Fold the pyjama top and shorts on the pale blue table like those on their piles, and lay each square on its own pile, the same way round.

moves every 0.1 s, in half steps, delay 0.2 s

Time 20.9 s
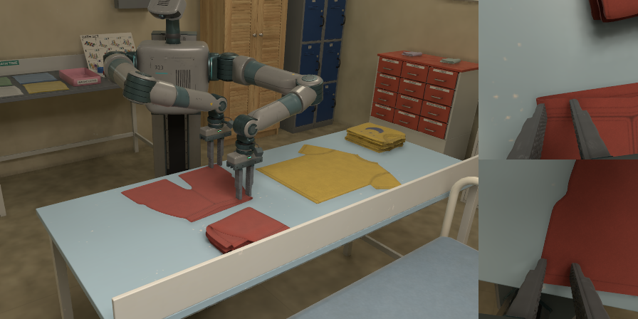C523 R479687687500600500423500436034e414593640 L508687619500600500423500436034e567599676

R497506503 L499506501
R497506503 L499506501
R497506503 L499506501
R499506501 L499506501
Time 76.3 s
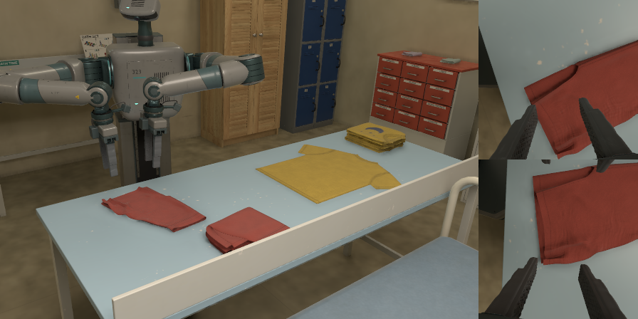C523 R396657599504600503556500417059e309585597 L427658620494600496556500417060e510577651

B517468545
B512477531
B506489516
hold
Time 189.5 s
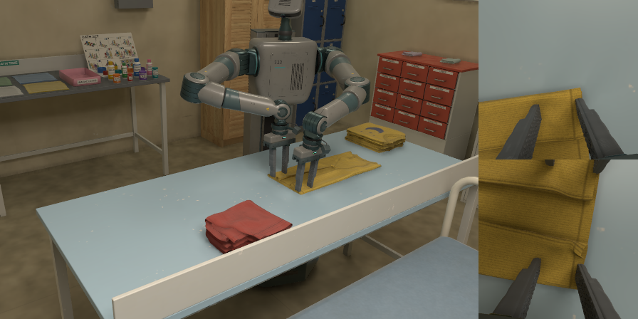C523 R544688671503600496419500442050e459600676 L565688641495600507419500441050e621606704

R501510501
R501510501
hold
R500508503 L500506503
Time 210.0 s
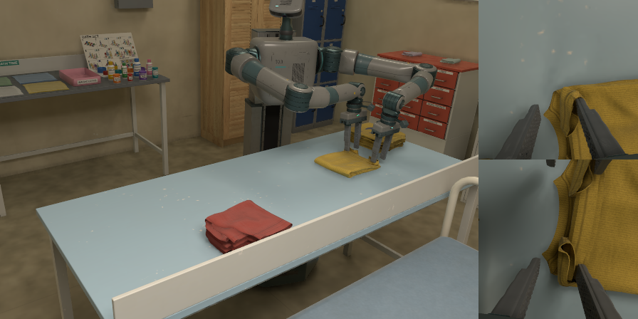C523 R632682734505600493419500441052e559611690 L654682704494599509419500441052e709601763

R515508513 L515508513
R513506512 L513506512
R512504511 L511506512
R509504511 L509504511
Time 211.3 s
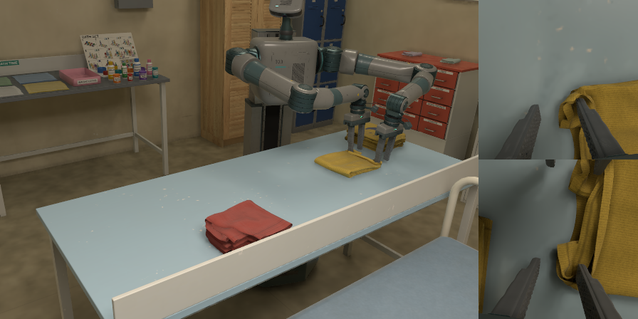C523 R637685737505600493419500441052e564613694 L658685707494599509419500441052e712602769

R499488501 L499488501
R499478501 L499478501
R499470501 L499470501
R496468502500502500500 L497468500
R493470499e500476494 L493470499
R487472494e492480490 L487472494e498484487
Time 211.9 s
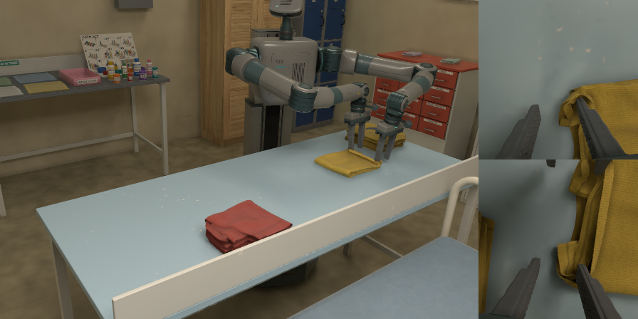C523 R637683737505600493419500441052e564612694 L658683707494599509419500441052e712602769

R479474484 L475474489
R470474476 L466474480
R460476467 L455476475
R456480465 L452478473
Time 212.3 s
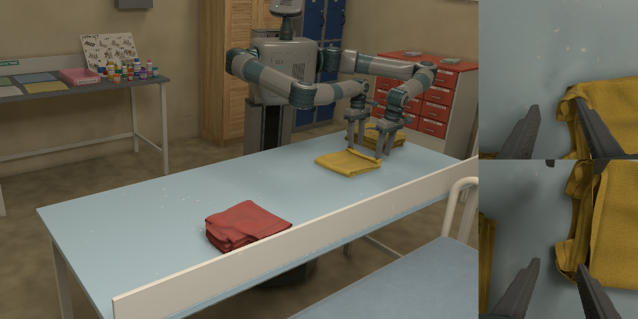C523 R636679736505600493419500442052e563609692 L657679706494599508419500441052e711599768

R465486474 L462484479
hold
hold
hold
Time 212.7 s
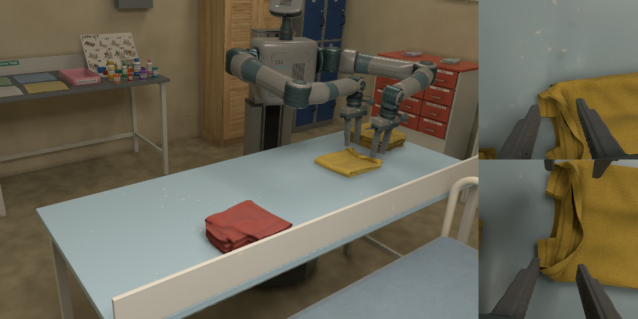C523 R630676731505600493419500442052e557607688 L651675702494599509419500441052e708598761

hold
hold
hold
hold
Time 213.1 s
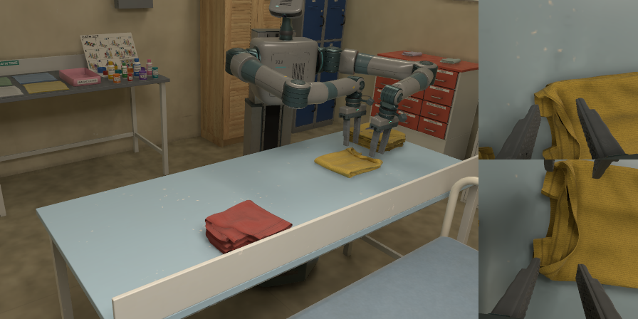C523 R629675731505600493419500442052e556607687 L650675702494599509419500441052e708598761

hold
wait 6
R469488480501500499500 L496496499
R440478462503498497503 L494492497
R416472443504498496500 L493492496
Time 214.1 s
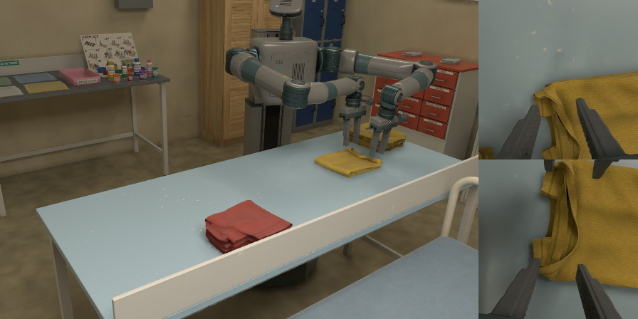C523 R629675731505600493419500442052e556607687 L650675702494599509419500441052e708598761

R409472440504500496500 L490492496499500499500
R413474441504500496500 L484494499
R418480445504500496500e399490457 L479496505496500499500
R425484449505500494500 L470496513494500497500
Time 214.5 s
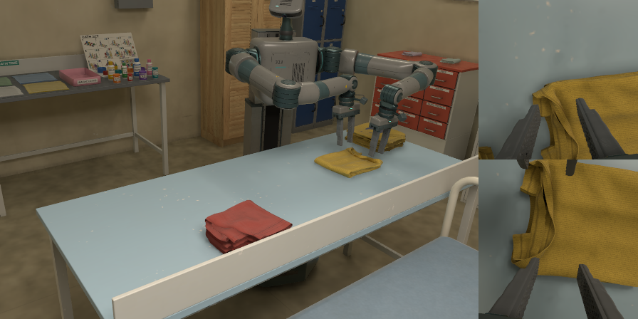C523 R619672724507600495419503441055e544606680 L649674701494599509419500441052e707598760

R429488450505500494504 L463498518493500496500
R432490453508500494500 L459498525
R437492454508500494500 L459500530496500496500
R441494455510500492500 L459502536496500496500
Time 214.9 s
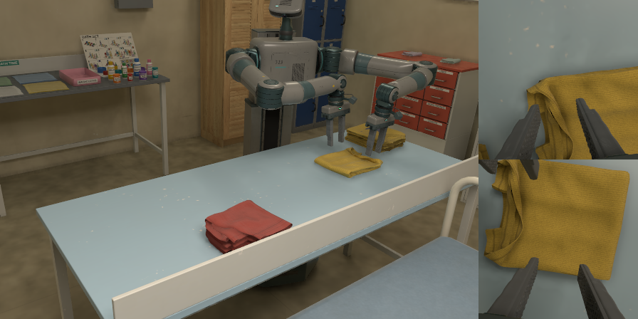C523 R607669715510599497419507441059e528605674 L645674702495600506419499441052e707598759

R445496459510498492505 L461504540496500496500
R450496460510500492500 L463506544496500496500
R456496465508500494500 L465508544496500496500
R466498475 L471510538496500496500
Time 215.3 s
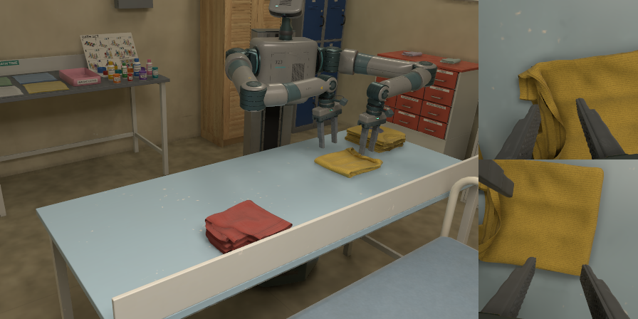C523 R598669708514599502420513442064e512606671 L639675707497600503419500441052e707598758

L479512532496500496500
R491498495501500499500 L486518525
L491522519e499510499
L496528513e501510501
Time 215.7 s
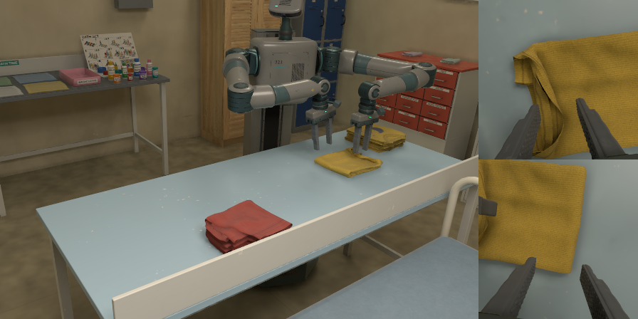C523 R592668704517598505420517442064e502608670 L635676713499600501419500441052e706600758

L498530509
L500526508
L502518507
L508512510
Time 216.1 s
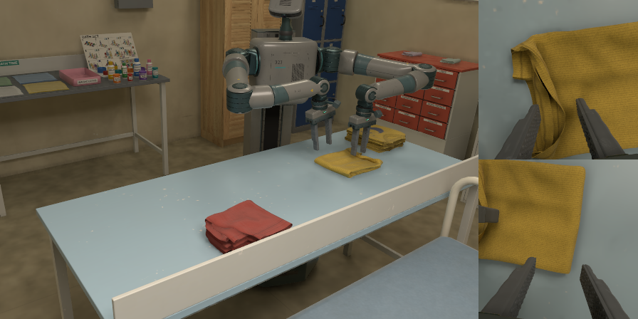C523 R592668703517598506420517442064e501608670 L634681716500600500419500441052e707601758

L512508511
L516502515
L518498516
L519496517
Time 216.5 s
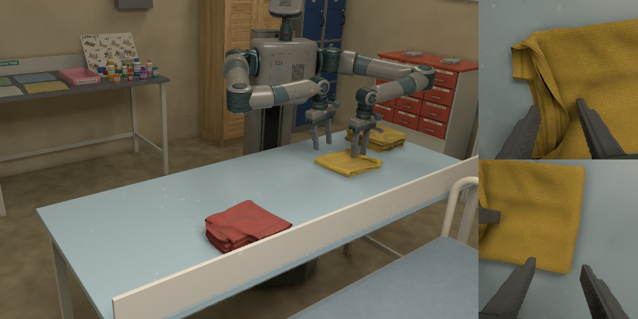C523 R592668703517598506420517442064e501608670 L635683717500600500419500441052e707603760

L519494517
L521496519
L522498520
L524500521
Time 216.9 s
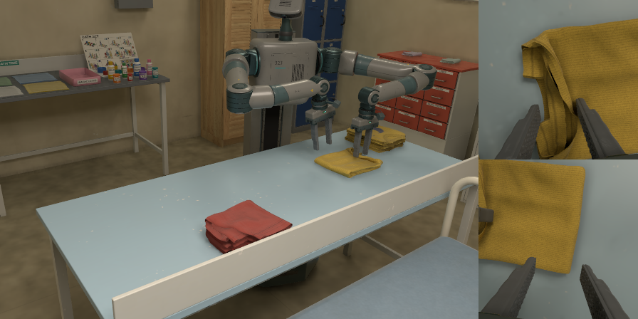C523 R592668703517598506420517442064e502608670 L639683719500600500419500441052e709603764

L524502521
L524504521
L525504520
L524506519
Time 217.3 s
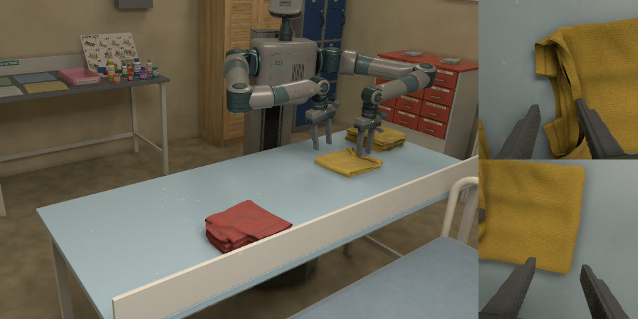C523 R592668703517598506420517442064e502608670 L642683722500600500419500441052e712602769

L522506517
L519508517
L519508517
L519506517
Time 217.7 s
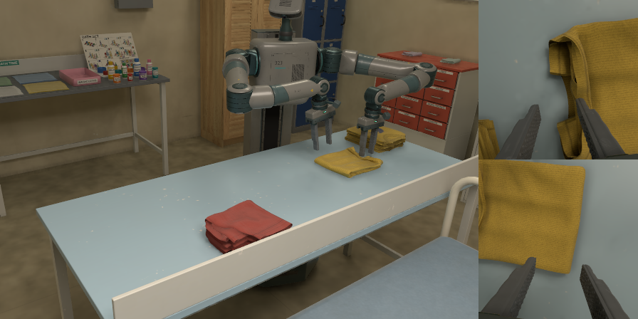C523 R592668703517598506420517442064e501608670 L647685725500600500419500441052e714603775

L518504516
L515502513
L511500512
hold
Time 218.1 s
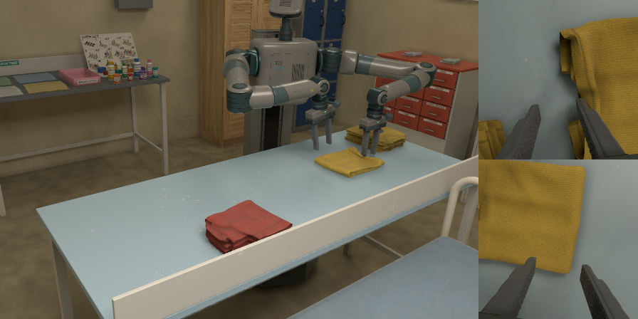C523 R592668703517598506420517442064e501608670 L650686727500600500419500441052e715603779

L502498504
hold
hold
hold
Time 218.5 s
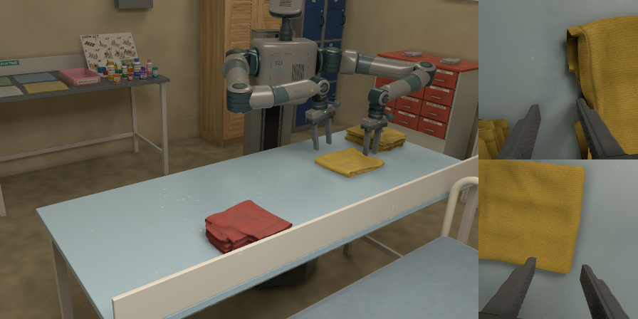C523 R592668703517598506420517442064e501608670 L651686728500600500419500441052e716603781

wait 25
R497500503503500497500 L499484501
R496502502504500496497 L499470501e503482503
R494502503505500491500 L499458501e501478501
R493502502505500491500 L496454502e501474499
R493504502507500490500 L496456502
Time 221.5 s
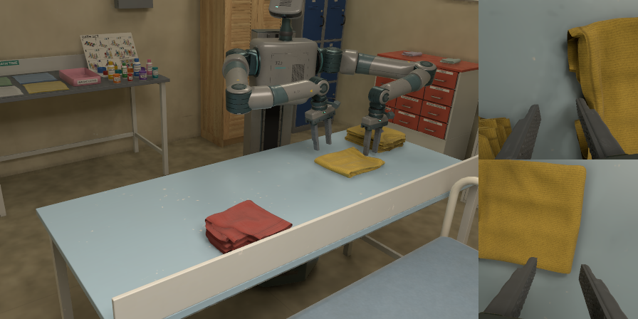C523 R592669703518598507420519442061e501609670 L652684728500600500419500441052e716602782

R496504502507500490500 L497458500
R496504502507500490500 L495458490506500497500
R496502502505500491497e470512503 L491460481511500494500
R496502502507500490500 L479460457514500491500
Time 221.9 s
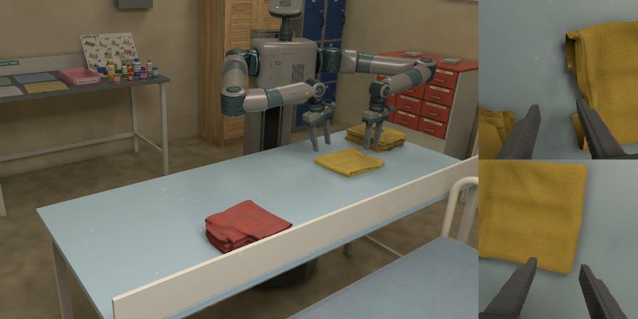C523 R592669703524597510422525443061e496611670 L652677728500600500419500441052e716599782

R494504500507500490500 L473460435515500489500
R493506502507500490500 L462462414517500491500
R494504500507500490500 L455462400517498491500
R494502500505500491500 L449464392517498491500
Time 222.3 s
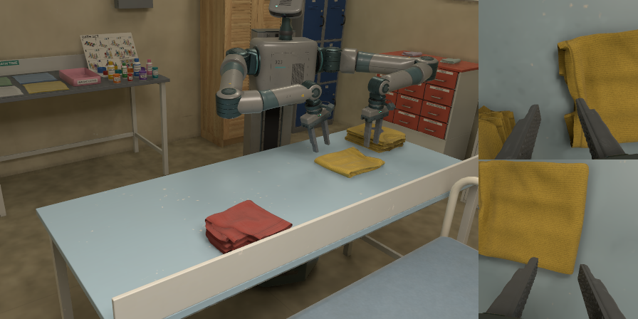C523 R591670704529595513423531444058e491614671 L649672722504600507419508442052e713595772

R496502502505500491497 L446468390516498488500
R496502502505500491500 L446474395516500488500
R496502502507500490500 L447482404516500488500
R496502499507500490500 L447490415514500488500
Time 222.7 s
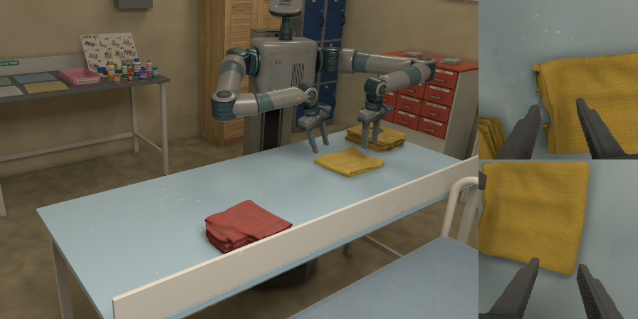C523 R591671703533593516425536445055e487616672 L642666705510598517420518442052e702592750

R494504500507500490500 L445496426512500487500
R496504502505500491500 L443502432511500485500
R494504500505500491497 L439508437512500484500e391488409
R497502500505500491500e478512507 L434514438512500484500e384482411
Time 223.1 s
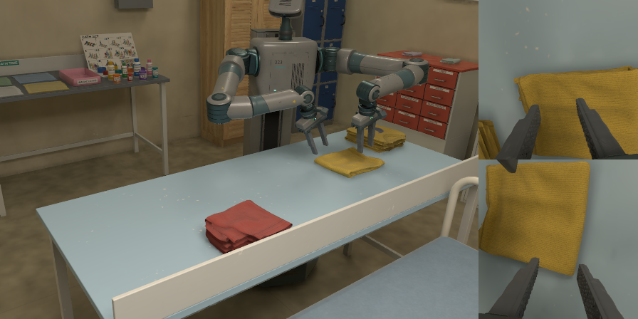C523 R590672703538590519427542447055e483619673 L633665691516596525422528444052e687591733

R496502499507500493500 L432516441510500482500e374472416
R496500499507500493500 L433518445510500482500e374484424
R497504500507500493500 L437522451509500484500e378502433
R497504500505500491500 L443524459509500484500e384508444
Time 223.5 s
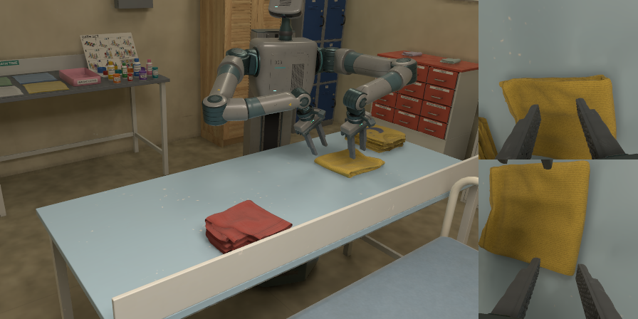C523 R590672703542588522429547448052e479621674 L623667682524592531425538446052e670588720

R497504500504500493497 L449524467509502484500e386506451
R499504501504502493500 L462524476510502482500e397510461
R499506501504500493500 L472522486509500484500e411514468
R501508501504500493500 L484522494508500488500e438524479
